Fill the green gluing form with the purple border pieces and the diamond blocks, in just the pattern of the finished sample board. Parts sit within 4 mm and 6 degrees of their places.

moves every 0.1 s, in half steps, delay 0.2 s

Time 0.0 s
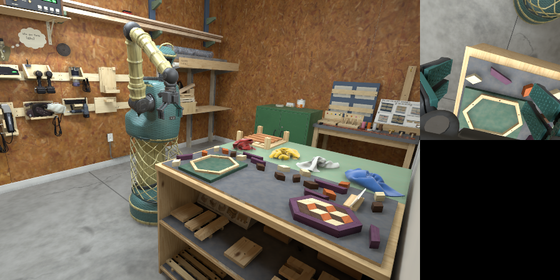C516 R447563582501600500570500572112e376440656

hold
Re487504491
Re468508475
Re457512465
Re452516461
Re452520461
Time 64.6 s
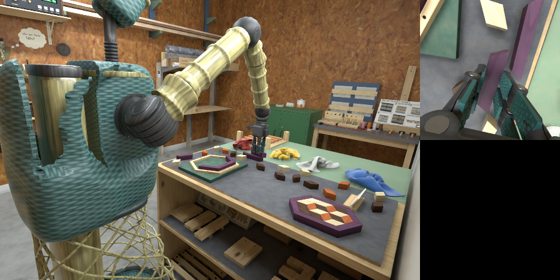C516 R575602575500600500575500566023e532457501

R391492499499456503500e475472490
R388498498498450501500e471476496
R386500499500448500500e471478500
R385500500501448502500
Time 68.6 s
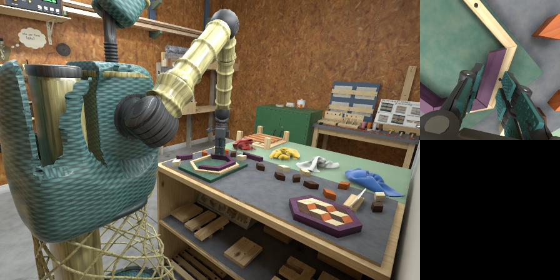C516 R521607578500600500522500598032e513451510

hold
hold
hold
R498500501
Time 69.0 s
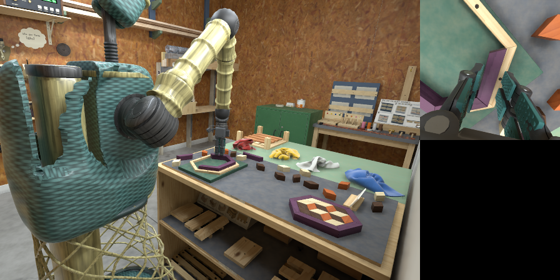C516 R521608578500600500522500598032e513451510

hold
R498500501
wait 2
R506490504500502500511
R518482509500504500500
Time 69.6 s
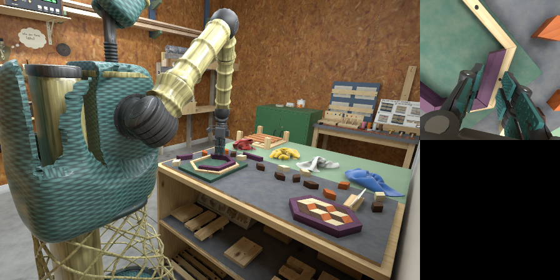C516 R520608579500600500522500598032e513451510

R546482522500512500500e522506491
R575486535500520500500e535520499
R596494547500530500500e537532507
R606498553499536498500e536542514
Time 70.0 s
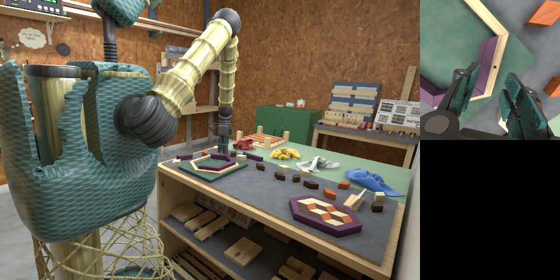C516 R533604584499600500533500594043e517452509

R608500554499540498500
R610500553502540499500
R599504550502532499500
R587510542502524499500
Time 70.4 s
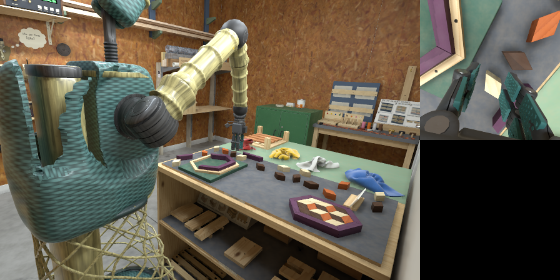C516 R554604594499600500556501583043e525463513

R558516528501516497500
R530518517501510497500e514528511
R511510508e509514505
hold
